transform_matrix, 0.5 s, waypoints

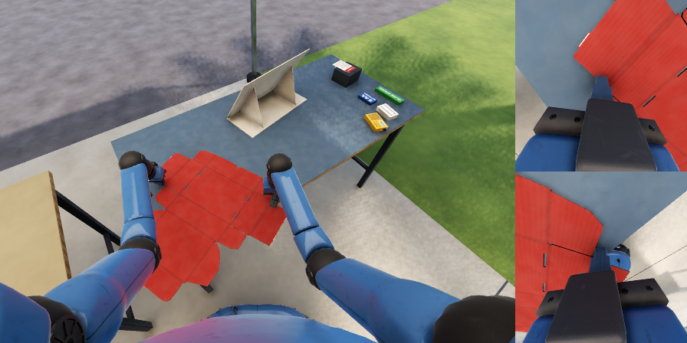R 548 -69 793, 4 0 -100, 1 -100 0, 0. L 625 393 796, 31 0 -95, 0 -100 0, 0. Base. Head 0 54. Camera 103 -1 1585, 59 0 -81, 0 -100 0
right matrix: 0.999 0.008 0.035 0.548 0.008 -1.000 -0.003 -0.069 0.035 0.004 -0.999 0.793; gripper: 0.000
left matrix: 0.952 0.001 0.306 0.625 0.002 -1.000 -0.002 0.393 0.306 0.002 -0.952 0.796; gripper: 0.000
base: 0.000 0.000 0.000
head: -0.001 0.943

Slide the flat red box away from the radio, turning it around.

right matrix: 1.000 0.009 0.023 0.448 0.009 -1.000 -0.005 -0.030 0.023 0.006 -1.000 0.787; gripper: 0.001
left matrix: 0.886 0.000 0.463 0.716 0.001 -1.000 -0.002 0.354 0.463 0.002 -0.886 0.795
base: -0.001 0.000 0.000
head: 0.001 0.943
